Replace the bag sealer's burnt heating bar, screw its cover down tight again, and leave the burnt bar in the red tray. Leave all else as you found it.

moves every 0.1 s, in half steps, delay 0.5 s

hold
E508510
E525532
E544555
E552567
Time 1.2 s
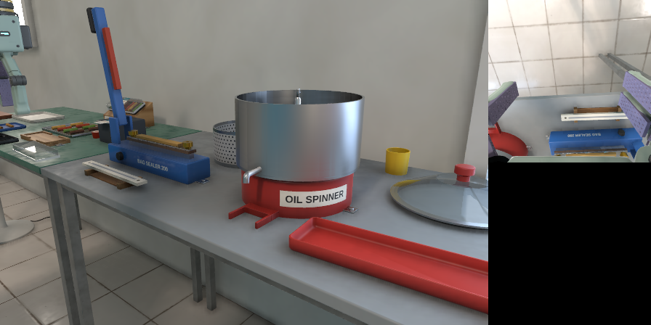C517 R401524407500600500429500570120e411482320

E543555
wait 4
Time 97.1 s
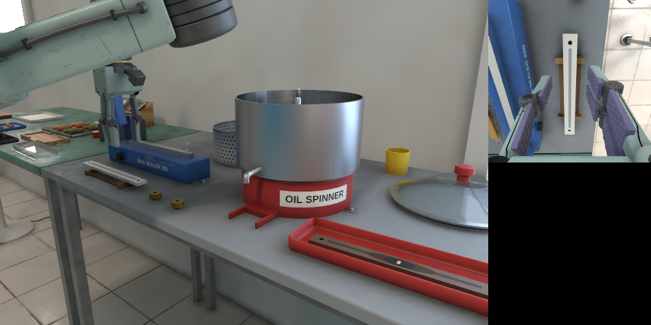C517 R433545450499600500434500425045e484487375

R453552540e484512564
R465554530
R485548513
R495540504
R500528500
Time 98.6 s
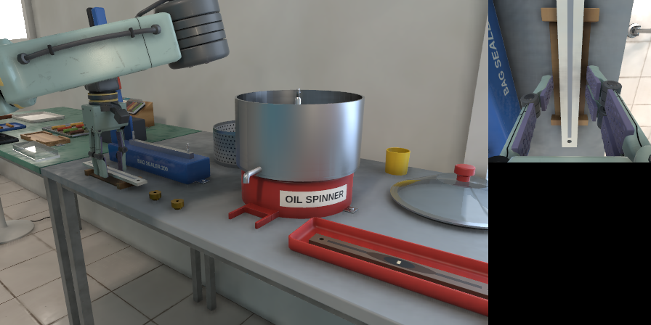C517 R420566462500600500434500425042e481495396

hold
hold
hold
hold
R500482500
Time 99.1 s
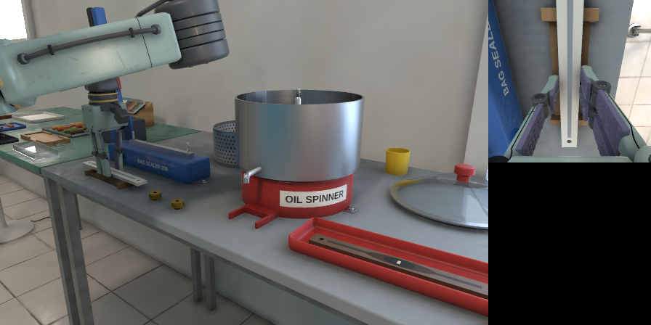C517 R420566462500600500434500425026e481495396

R504464499e498478491
R520452499e502474480
R541448499e505478469
R565446499e511484454
R581450499500498500500e511488448
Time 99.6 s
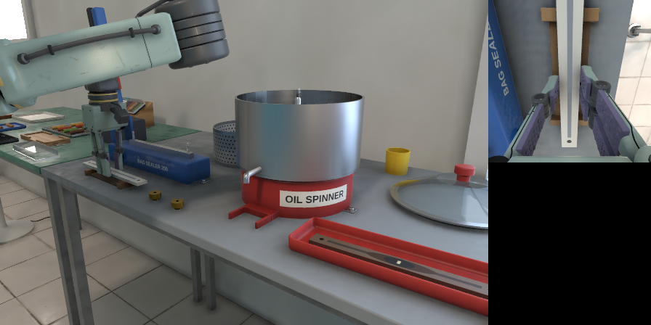C517 R420565462499600500434499425025e481495396

R591452498e511490448
R591452498e508490454
R581456499e504490465
R567464498499498498500e502492475
R551474498e501494483
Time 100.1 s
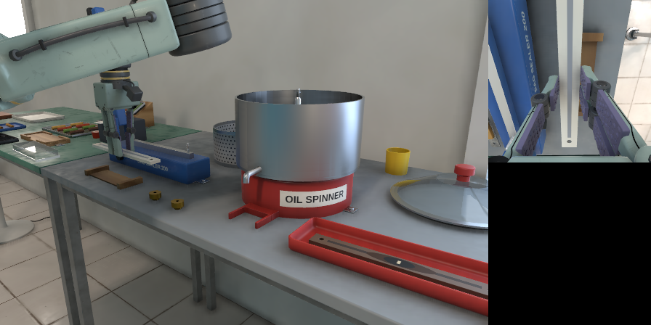C517 R430552462499600500434500425025e482490389

R534482500
R516490500502500499500
hold
R500500500
hold
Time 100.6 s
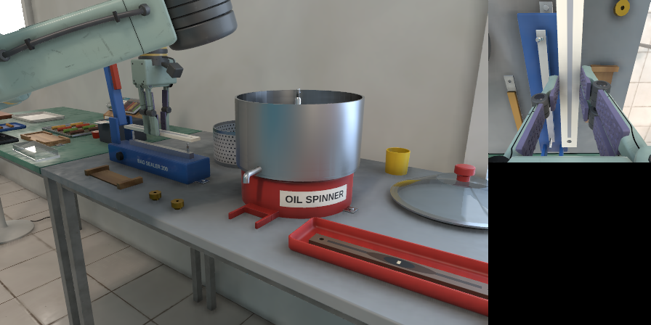C517 R451541461499600500435499424025e484487378

R498502504
R492502518
R482504534
R470508554
R464510568e480496572
R464514565
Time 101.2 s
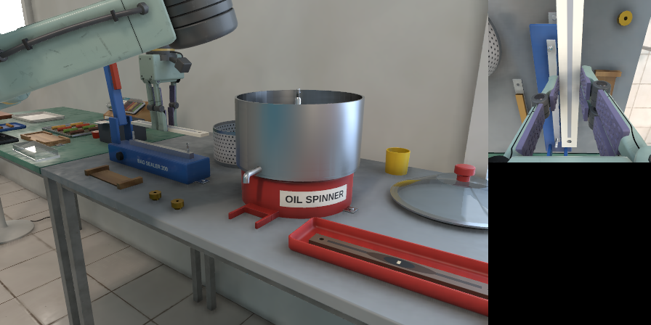C517 R455539461500600500435500424025e484487376

R472518553
R484524530
R495522510
R498514501
hold
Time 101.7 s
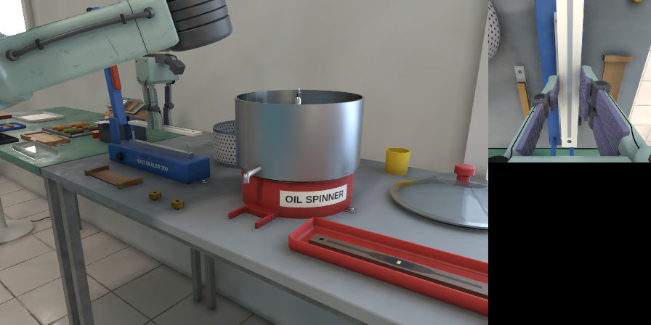C517 R449541472500600500435500424025e481487388

hold
hold
R502504499
R502508499
R500510500
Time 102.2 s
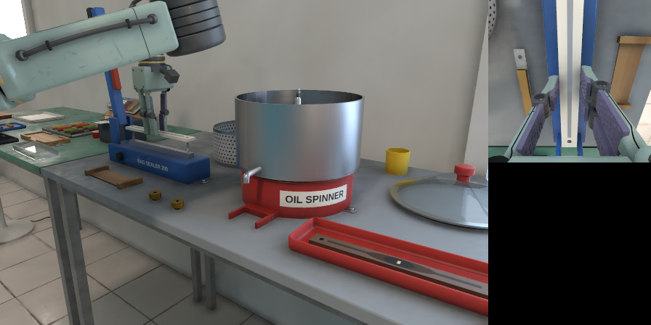C517 R445546479500600500435500424025e479490396

R500510500
hold
hold
hold
R499512498
R499524498e500504503
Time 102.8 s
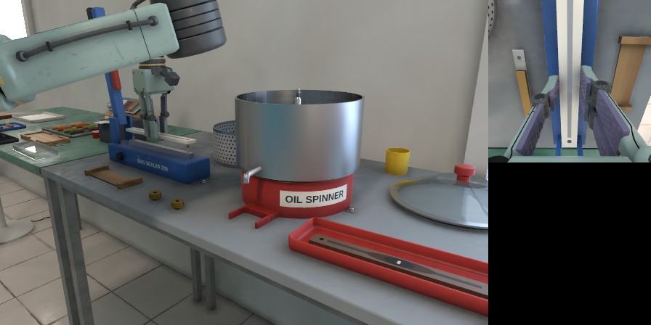C517 R445548479500600500435500424025e480491396

R500524500
R501516502
R500508500
hold
hold
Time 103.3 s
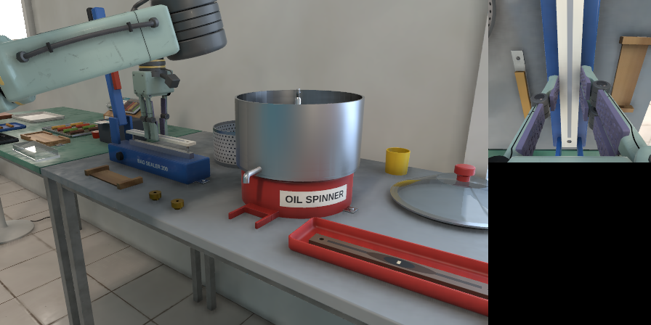C517 R445549479500600500435500424025e480492396

R500502500500500500515
hold
hold
hold
hold
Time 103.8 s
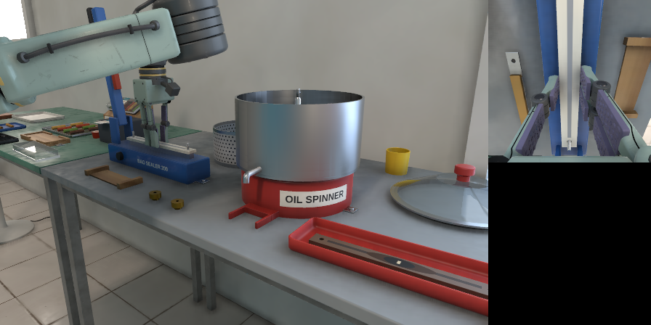C517 R445553479500600500435500424025e480493396

hold
R500490500
R500474500
R505462509
R511460522
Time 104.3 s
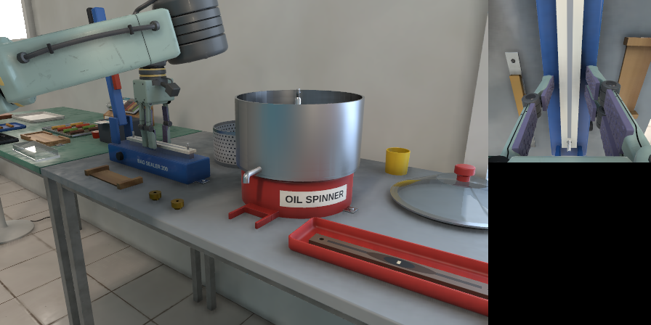C517 R445553479500600500435500424040e480493396

R519472547500500500505e482488534
R530490572e474500556
R535504581e471510564
R534508576e470512563
R527506559e475510548
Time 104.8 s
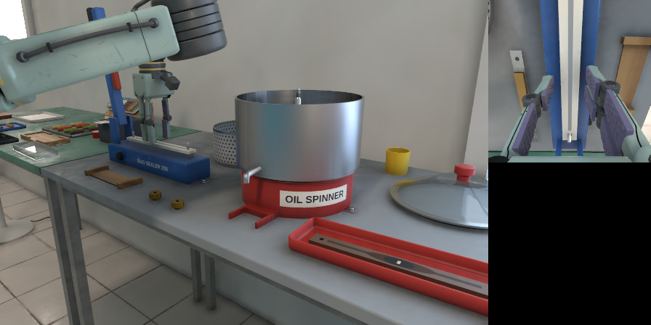C517 R445549480500600501435500424040e480491396

R518504543e482508531
R512504526e489504520
hold
hold
R500500500500500500500
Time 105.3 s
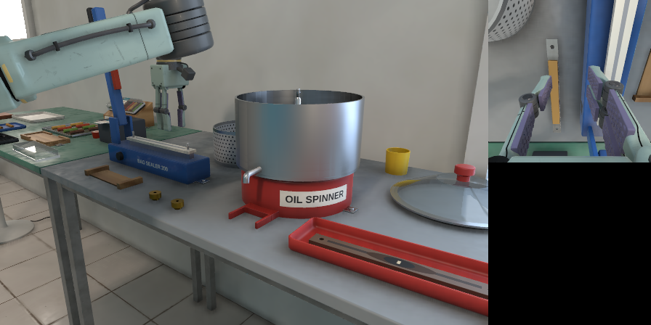C517 R453546497499600500435499424045e473492409

R500500500
hold
hold
R489510509500500500497
R476524521
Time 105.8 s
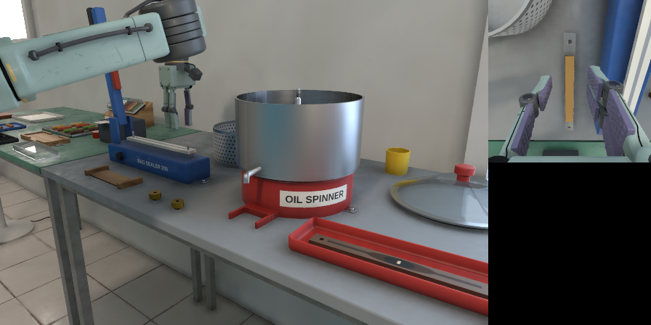C517 R455546503500600500435500424045e470493414

R462540533
R453550540
R453556540e470524542
R456556535
R474554522
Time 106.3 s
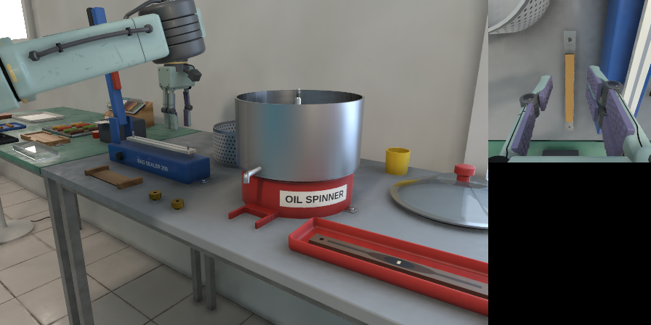C517 R454548504500600500435500424042e470493415

R491546508
R500536500
R500522500
R500512500
hold
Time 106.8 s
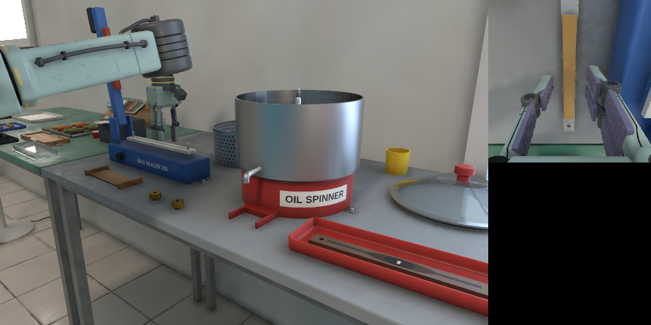C517 R442561514500600500435499424042e463500425

hold
R500500500500502500460
R500500500500502500460
R500500500500500500460
R500500500500498500463
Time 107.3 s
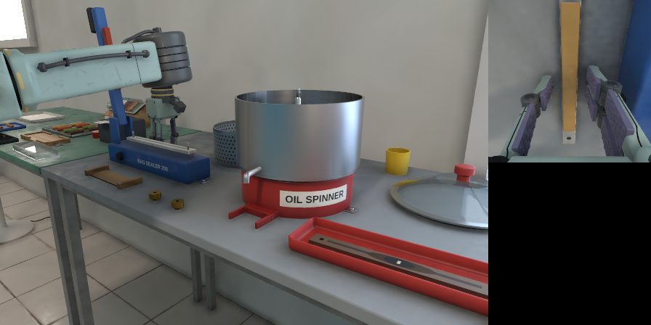C517 R442569514500600500435500424042e463505427

hold
hold
hold
hold
hold
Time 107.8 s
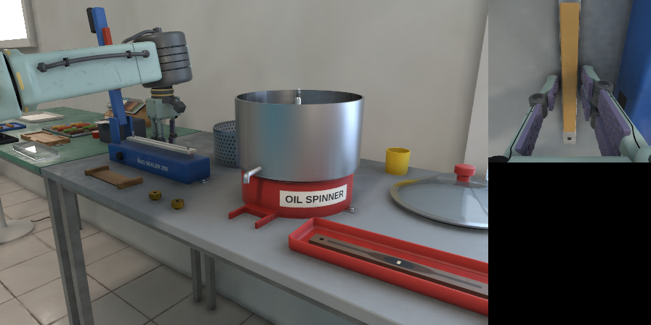C517 R442568514500600500435500424025e463505426

hold
R500480500
R500460500e496472501
R500434500
R500418497
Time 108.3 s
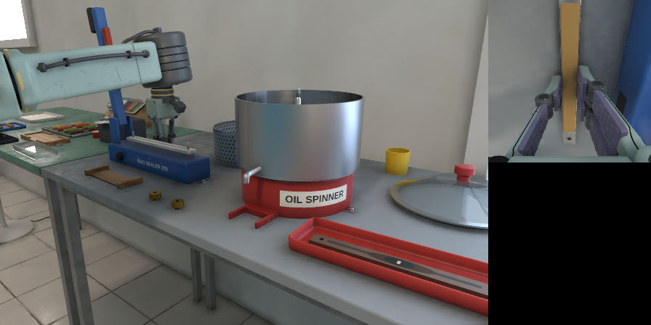C517 R442569514500600500435500424018e463505426

R508408488
R519410473e510454475
R534438447e532460449
R547468426e549476431
R548484411e558486414
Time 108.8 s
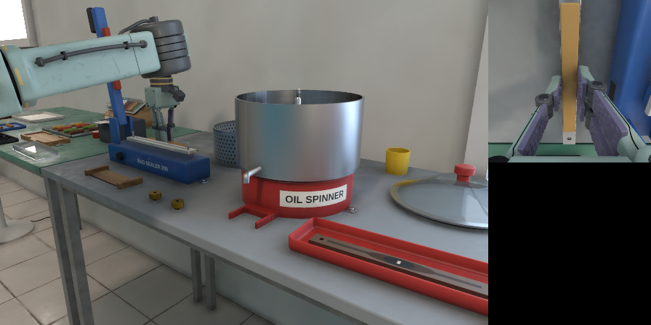C517 R442558514500600500435500424018e462500426

R535490409e551488415
R503496411e541490422
R471500420e527492440
R458508436e518494456
R465514453
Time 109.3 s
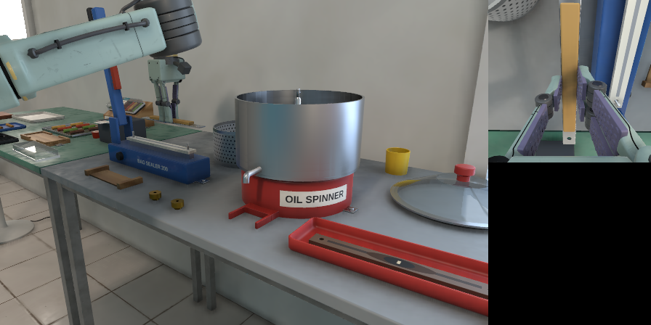C517 R450542502500600501435501424018e468490416

R479520476
R489522491
R497516500
R500506500
hold
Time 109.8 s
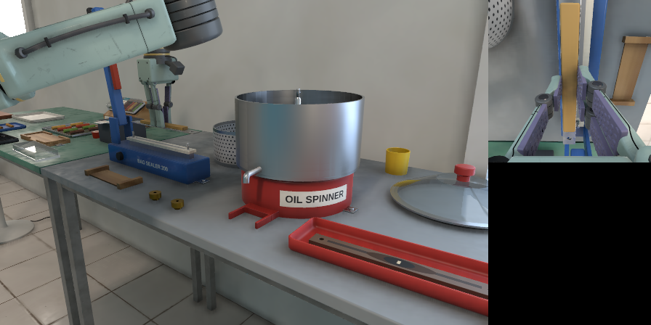C517 R447542481500600501435501424018e478488397

hold
R500504500
R500508500
R500510500
R500510500
hold
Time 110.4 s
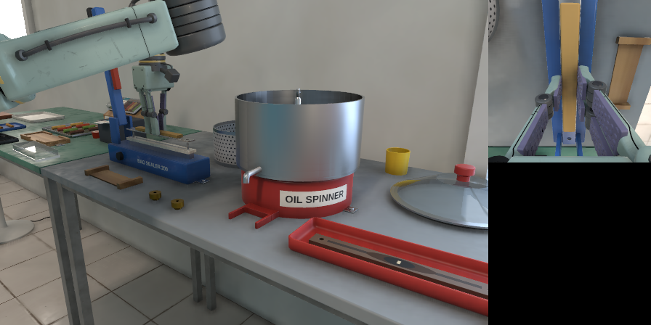C517 R445545479500600500435500424018e479490396

R500502500
hold
hold
R500508500
R500516500
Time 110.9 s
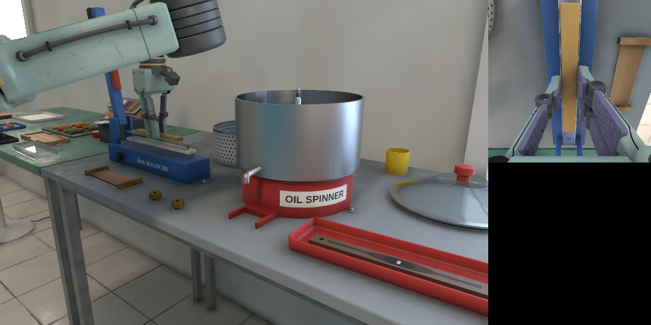C517 R445547479500600500435500424018e480491396

R500516500
R500510500
hold
R500502500
hold
hold
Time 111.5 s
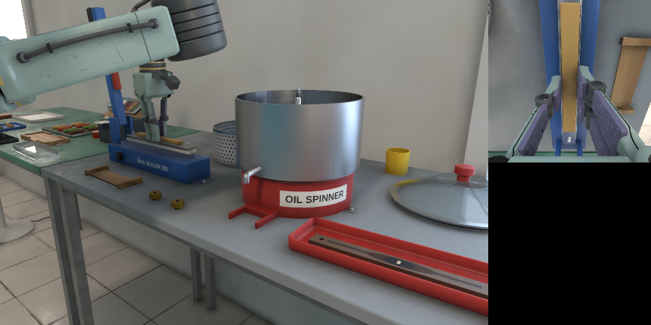C517 R445550479500600500435500424018e480492396

R500502500500500500518
hold
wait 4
R500498500
hold
R500488500
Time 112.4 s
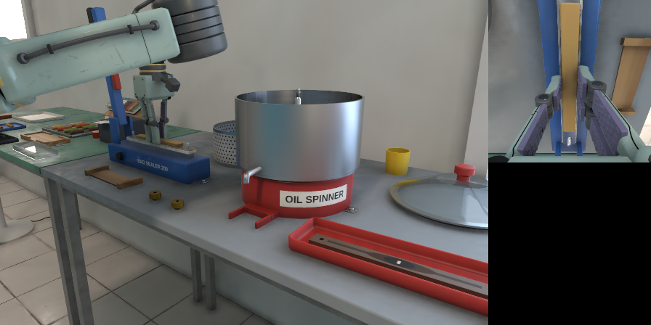C517 R445551479500600500435500424020e480492396

R500470500e494478500
R503454492500496500500
R509450474500486500500
R518462448500470500504
R529482417500452500500e525502418
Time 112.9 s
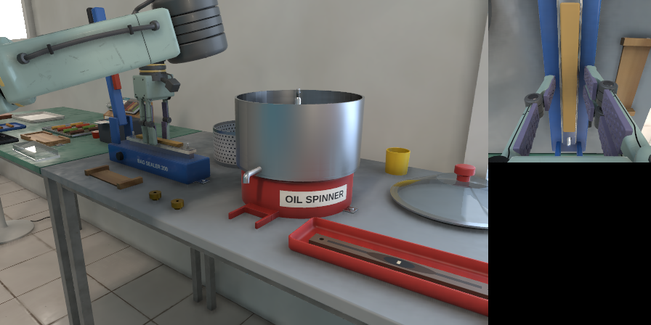C517 R445551479500600500435500424036e480493396

R535498399500442500500e528514400
R538500391500438500500e524522393
R538500391499438498500e518528389
R537502392497438500500e511532390
R538502391497436500500e499518385
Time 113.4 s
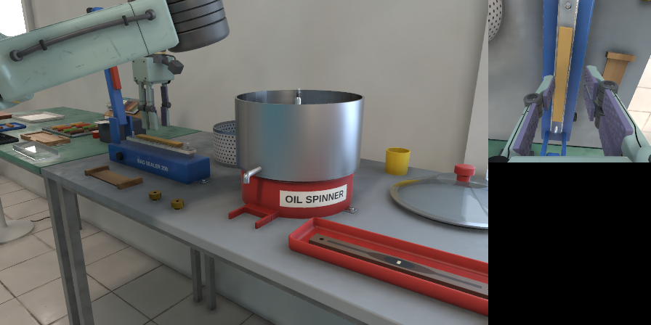C517 R448540471500600500448500415040e481488390

R538500391498436501500e487504380
R538506394498432501500e479510381
R535520399497424500500e473516386
R528542418497416500500e477534409
R515564456497414500500e492556454
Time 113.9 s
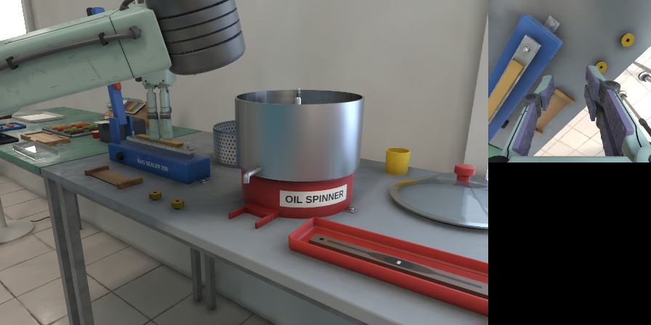C517 R458540442500600501502501400040e487494361

R507572484497422500500e503564485
R503556497500444500500e502542496
R500534500500466500500e502524499
hold
R498504501
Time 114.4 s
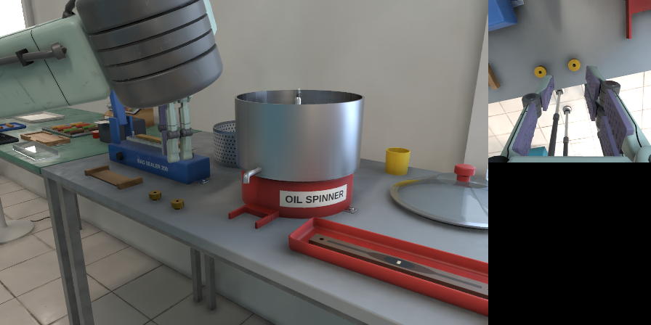C517 R466546418500600501565500424040e481499331

hold
R500500500500500500500
hold
hold
R500516500500502500495
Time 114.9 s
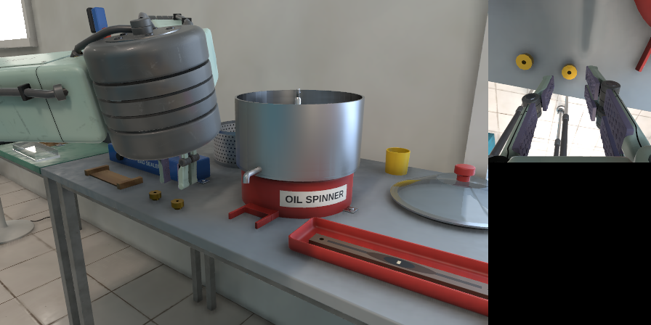C517 R467557417500600500588500453040e482509328

R499534498500504500500
R497542500500504500500
R499538498500504500500
R500530500
R500522500
R500512500
hold
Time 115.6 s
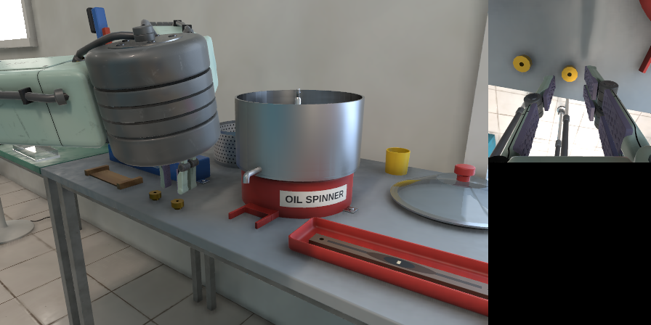C517 R467560417500600500587500451035e482511328

R500500500
R500500500500500500465
hold
hold
hold
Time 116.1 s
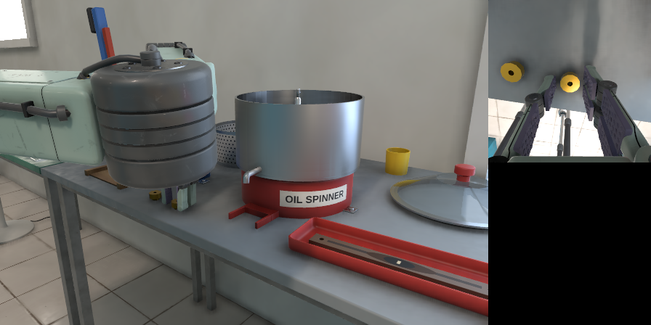C517 R466568416500600500587500450035e481515328

hold
hold
hold
hold
hold
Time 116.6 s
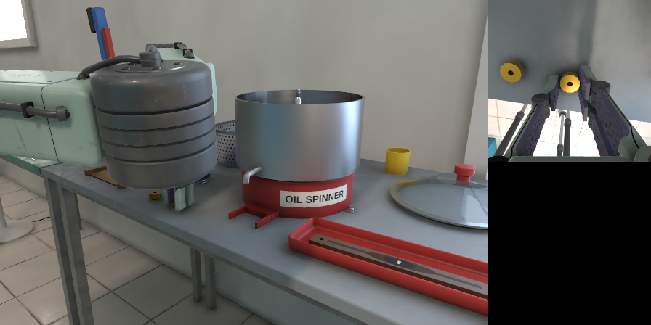C517 R466568416500600500587500450023e481515328

hold
R500482500e501484502
R500460500
R500438500
R500422503
R499410508500498500500e498426510
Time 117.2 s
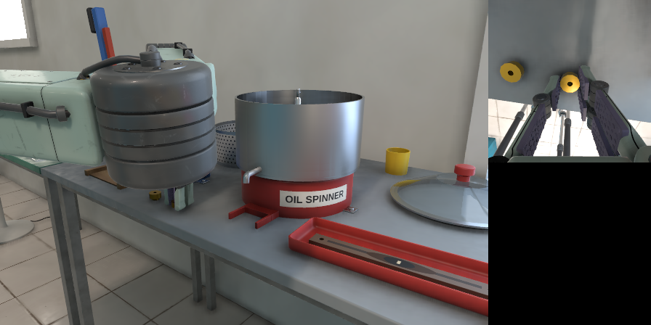C517 R466568416500600500587500450022e481515328

R498408520500492500500e496406520
R499426548500482500500e507432552
R498446578500474500500e520462585
R499468593500470500500e522476602
R499476601500468500500e519484605
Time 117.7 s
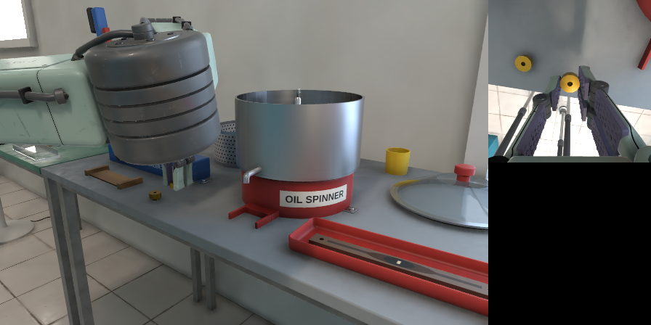C517 R466555417500600500587500450022e482509329

R499482601500466500500e513492602
R499482601502466499500e506494603
R499484591502470499500e500494589
R498486575502474499500e497496574
R500490555502480499500e496498554
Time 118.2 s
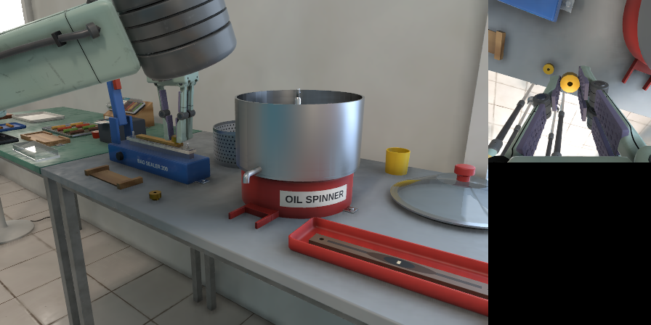C517 R466538432500600500594500466022e484493345

R501494538502488499500e496498532
R502498517502494499500
hold
R500500500
hold
